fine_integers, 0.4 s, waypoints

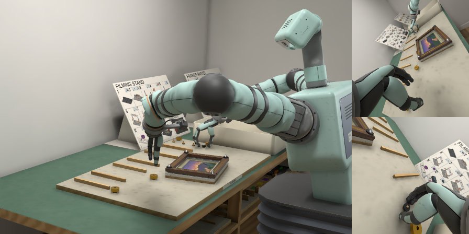R 589 -299 30, 0 0 -100, 90 43 0, 29, tips 13 19 105, 18 60 105, 4 60 105. L 455 290 132, 0 0 -100, -65 76 0, 42, tips 13 -12 104, 18 -66 105, 3 -67 105. Base. Camera -305 1499 560, 49 -85 -20, -86 -50 4
58896,-29912,2977,-16816,-26514,23,2858,1258,1871,10459,1770,5959,10497,361,6020,10485,45544,29046,13227,10789,-29493,-68,4155,1268,-1235,10412,1788,-6628,10516,336,-6672,10521,0,0,0

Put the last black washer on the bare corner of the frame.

58916,-29889,2816,-16819,-26517,10,2504,1258,2271,10459,1770,5759,10497,361,5820,10485,45523,29061,13233,10788,-29493,-63,4157,1278,-1262,10409,1783,-6622,10514,340,-6679,10517,1,-4,0
